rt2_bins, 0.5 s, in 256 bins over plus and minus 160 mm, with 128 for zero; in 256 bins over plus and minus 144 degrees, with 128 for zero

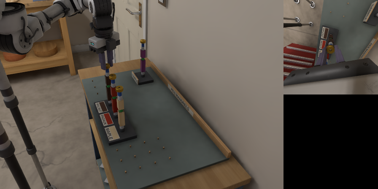R 548 -95 227, 0 0 -100, 88 48 0, 25. Base. Camera 391 -927 685, 28 76 -58, 94 -34 0

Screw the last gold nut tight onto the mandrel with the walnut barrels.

0 128 128 128 128 128 128 92 128 128 128
